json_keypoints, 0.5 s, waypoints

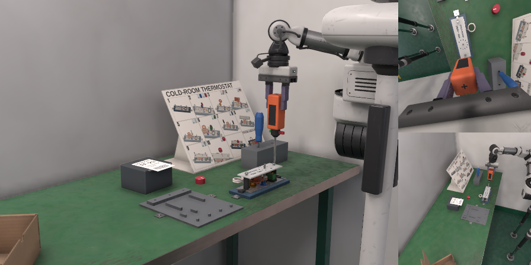R 597 -137 1052, 0 1 -100, 100 6 0, 42. Base. Camera -295 1022 1284, 71 -67 -21, -68 -73 -1
{"arm": {"points": [596.9, -138.4, 1171.5, 566.0, -138.6, 1051.5, 627.7, -134.6, 1051.5]}, "base": [0.0, 0.0, 0.000]}

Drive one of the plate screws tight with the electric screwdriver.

{"arm": {"points": [598.8, -136.3, 1169.7, 572.7, -137.2, 1049.7, 624.5, -133.9, 1049.7]}}
